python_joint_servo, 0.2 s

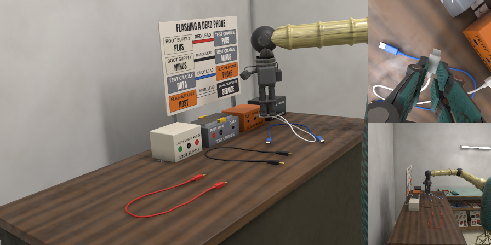R joints 113 62 70 99 -79 -90 -4, 742 -418 88, -1 0 -100, 63 -78 -1, 16. Torso joints 623. Base. Camera -106 685 400, 74 -63 -24, -67 -74 -8
arm.servo_j([1.972, 1.075, 1.223, 1.723, -1.381, -1.563, -0.069])
arm.gripper.move(0.016)
torso.move(0.623)
base.move(0.000, 0.000, 0.000)

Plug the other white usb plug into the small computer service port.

arm.servo_j([1.971, 1.113, 1.220, 1.664, -1.398, -1.583, -0.042])
arm.gripper.move(0.000)
